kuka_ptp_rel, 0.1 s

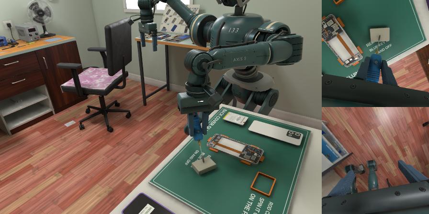R joints -26 135 40 109 -51 82 -138, 398 -252 193, 0 0 -100, 0 -100 0, 110. L joints 105 40 -107 57 98 -90 -98, 595 369 92, 4 9 -100, 92 -40 0, 29. Torso joints 254. Base. Camera 967 781 492, -45 -75 -49, -84 54 -5

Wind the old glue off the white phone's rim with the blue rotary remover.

L: PTP_REL {A1 0.11, A2 0.09, A3 0.02, A4 0.26, A5 0.00, A6 -0.08, A7 0.16}
L: GRIP(0.0)
